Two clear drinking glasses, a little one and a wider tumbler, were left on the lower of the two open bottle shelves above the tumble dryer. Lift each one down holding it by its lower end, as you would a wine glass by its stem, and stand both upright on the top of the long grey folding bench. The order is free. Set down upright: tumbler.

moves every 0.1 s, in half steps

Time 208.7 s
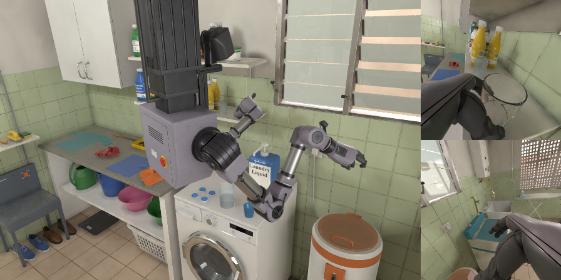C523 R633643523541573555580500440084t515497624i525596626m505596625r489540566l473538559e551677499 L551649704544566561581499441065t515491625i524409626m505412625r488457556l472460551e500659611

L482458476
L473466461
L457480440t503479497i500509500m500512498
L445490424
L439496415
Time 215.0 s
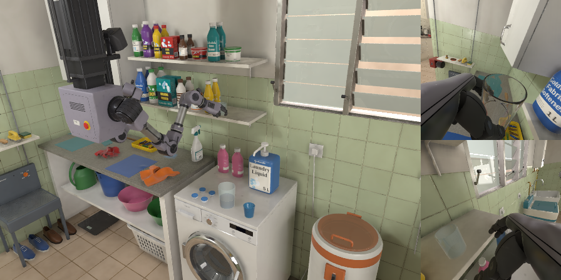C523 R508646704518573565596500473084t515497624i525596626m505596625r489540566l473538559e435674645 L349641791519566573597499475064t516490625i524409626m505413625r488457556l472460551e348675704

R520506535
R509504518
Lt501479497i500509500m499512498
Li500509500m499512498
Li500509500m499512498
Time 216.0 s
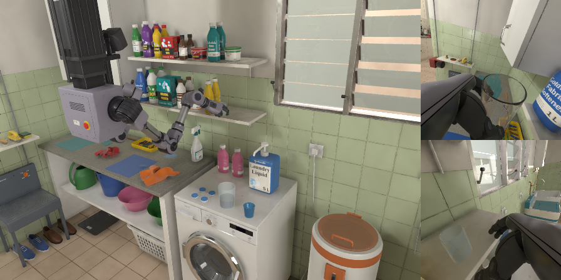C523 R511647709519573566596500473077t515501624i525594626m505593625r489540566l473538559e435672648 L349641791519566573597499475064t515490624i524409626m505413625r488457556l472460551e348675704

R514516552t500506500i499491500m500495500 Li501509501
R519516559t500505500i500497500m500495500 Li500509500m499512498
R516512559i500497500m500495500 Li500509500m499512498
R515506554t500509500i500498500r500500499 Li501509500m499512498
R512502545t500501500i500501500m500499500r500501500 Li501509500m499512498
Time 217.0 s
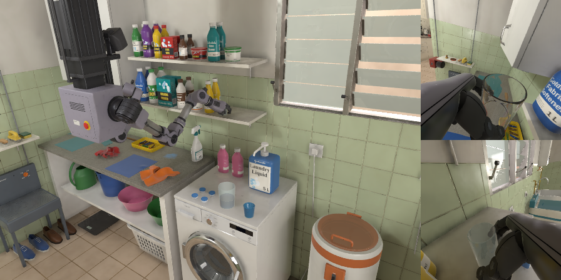C523 R516650727519573566596500473063t515508624i524586626m505586625r489540567l473538559e435665658 L349641791519566573597499475064t515490624i524409626m505413625r488457556l472460551e348675704

Rt500502500m500498500 Li501509500m499512498
R501500502t500505500i500497500m500495500 Li501509500m499512498
R500502504t500505500m500495500 Li501509500m499512498
Rt500505500i500497500m500495500 Li501508500m499512498
Rt500504500i500496500m500495500 Li501508500m499512498
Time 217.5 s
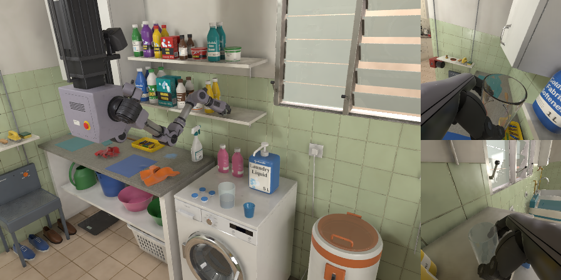C523 R516651728519573566596500473053t515513624i524583626m505580625r489540567l473538559e435665658 L349641791519566573597499475064t515491624i524410626m505414625r488457556l472460551e348675704

Rt500504500i500496500m500495500 Li501508500m499512498
Rt500499500i500496500m500495500 Li501508501m499512499
Ri500495500m500500499 Li501508501m499512499
Ri499495500m500501500 Li501509500m499512498
Ri499494500 Li501509501m499512498
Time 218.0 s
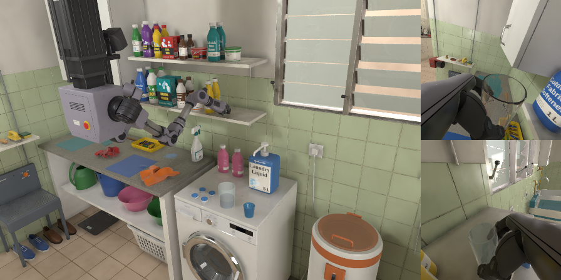C523 R516651728519573566596500473051t515512624i523577626m505578625r489540567l473538559e435665658 L349641791519566573597499475064t515491624i524410626m505413625r488457556l472460551e348675704

Rt500506500i500497500m500497500r500500499 Li501509501m499512498
Rt501515498i500495498m500492498r500500497l500500498 Li501509501m499512498
Rt501524496i499491498m500489497 Li501509500m499512498
Ri499489498r500500497l500500497 Li501509500m499512498
Rt501523496i499488498m500489497r500500497 Li501509500m499512498
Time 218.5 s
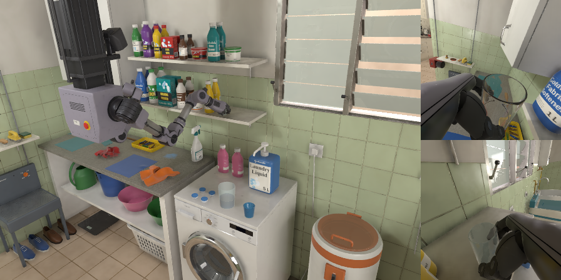C523 R516651728519573566596500473047t515515624i523577625m505576625r489540562l473538556e435665658 L349641791519566573597499475064t515491624i524410626m505414625r488457556l472460551e348675704

Rt502522496r500500497l500500498 Li501509500m499512498
Ri499488498r500500497l500500498 Li501509500m499512498
Rr500500497l500500498 Li501509501m499512498
R500498500 L500500500i501508501m499512498
R499492498r500501497l500501498 L501508502500508500500i501509501m499512498
R498482497 L502522503500516500500i501509500m499512498
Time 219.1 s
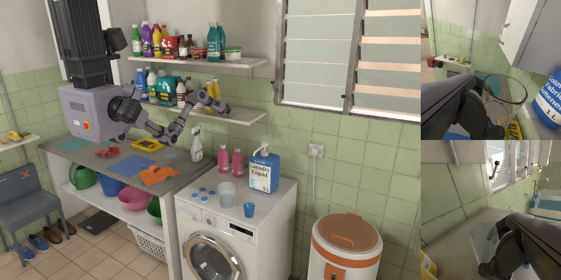C523 R516650728519573566596500473047t515514624i523576625m505576625r488541557l473538553e435664658 L349643791522566572596499471064t515491624i524410626m505414625r488457556l472460551e348676704

R496476493 L503536508500526500500i501509500m499512498
R494472490r500501499l500501498 L504546510500532500500i501509500m499512498
R488474484 L505552511502536499500i501509500m499512498
R484478479 L505552511502538499500i501509501m499512498
R479486471 L505552511500538500500i501509501m499512498
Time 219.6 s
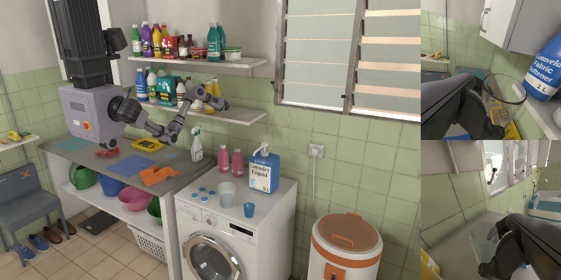C523 R513643723519573566596500473047t515514624i523576625m505576625r488542556l472539551e435664659 L351656793543566562583499444064t515491624i524410626m505414625r488457556l472460551e334684699

R475492464 L505554511500538500500i501509501m499512498
R469496458 L506552510500538500500i501509500m499512498
R466496453 L505552511500538500500i501509500m499512498
R464496451 L506552513502538499500i501509500m499512498
R467498452500500500500 L506552513502538499500i501509500m499512498
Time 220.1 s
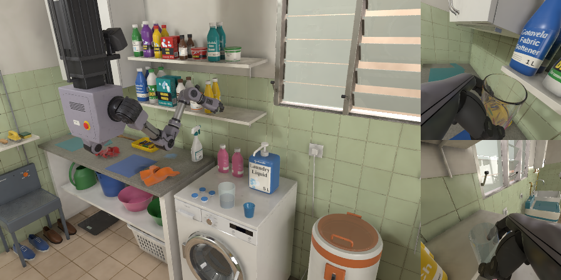C523 R505642712519573566596500473047t515514624i523576625m505576625r488542556l472539551e430670655 L354670796561566544559500419064t515491624i524410626m505414625r488457556l472460551e310688697

R469496455 L507554512500538500500i501509500m499512498
R473498461 L506552513500538500500i501508501m499512498
R477498467 L506550513502536499500i501508501m499512498
R480498472 L503544512502532499500i501509501m499512498
R485498481 L504532510500524500500i501509500m499512498
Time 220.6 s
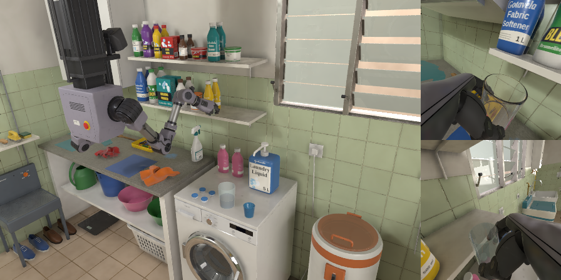C523 R498642702519573566596500472047t515514624i523576625m505576625r488542556l472539551e426674652 L356683798572566523530500405064t515491624i524410627m505414625r488457556l472460551e290685698

R493498488 L503522508500516500500i501509500m499512498
R497498495 L500512504500508500500i501509500m499512498
R499500498 L500502500i501509501m499512498
Li501509501m499512498
Li501509501m499512498
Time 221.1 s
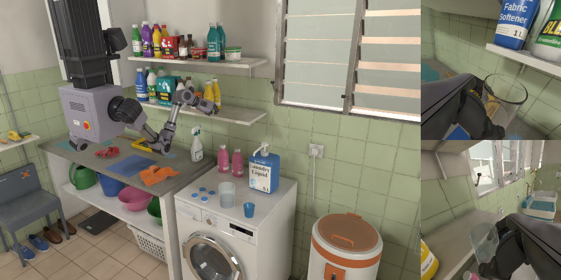C523 R497642701519573566596500472047t515514624i523576625m505576625r488542556l472539551e425675651 L356685798573566519525500403064t515491624i524410627m505414625r488457556l472460551e287684699

Li501509500m499512498
Li501509500m499512498
Li501509500m499512498
Rt503523496m500489498r500501500l500501500 Li501509500m499512498
Li501509500m499512497
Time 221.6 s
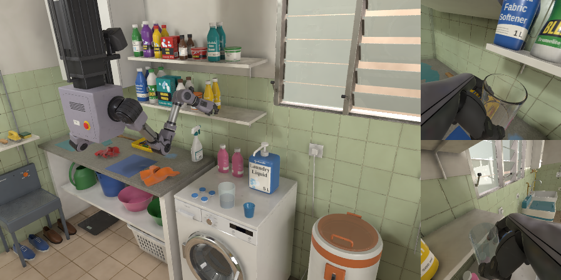C523 R497642701519573566596500472047t515514624i523576625m505576625r488542556l472540551e425675651 L356685798573566519526500403064t515491624i524410626m505414625r488457556l472460551e287684699

Li501508501m499512498
Li501508500m499512498
Li501509500m499512498
Li501509500m499512498 B500501500
Li501508500m499512498 B500507500
